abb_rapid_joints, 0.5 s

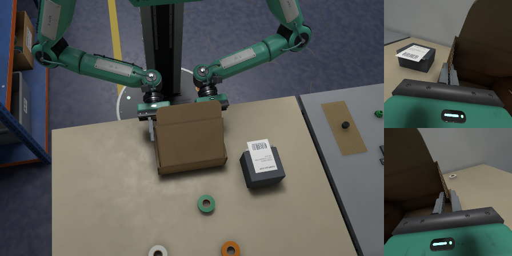R joints 5 28 -63 111 -66 -68 92, 479 -104 887, 99 -7 -13, -7 -100 -5, 16. L joints 20 32 -80 111 -59 -81 100, 486 107 892, 99 7 -12, 7 -99 7, 2. Torso joints 748. Base. Camera 933 -131 1860, -43 14 -89, 19 98 6
T_ROB_R: MoveAbsJ [4.6,27.8,-63.0,111.0,-66.3,-68.5,92.3], vmax, fine, tool0;
T_ROB_R: g_MoveTo 16.2;
T_ROB_L: MoveAbsJ [20.0,32.3,-80.5,110.9,-59.5,-80.9,100.3], vmax, fine, tool0;
T_ROB_L: g_MoveTo 2.1;
Set_torso [748.1];
Set_base [0.0,0.0,0.0];

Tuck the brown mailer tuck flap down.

T_ROB_R: MoveAbsJ [1.2,31.1,-66.3,123.4,-58.6,-71.9,77.1], vmax, fine, tool0;
T_ROB_L: MoveAbsJ [20.0,32.2,-80.4,110.7,-59.3,-81.0,100.2], vmax, fine, tool0;
T_ROB_L: g_MoveTo 0.0;
Set_base [-0.1,0.2,0.0];
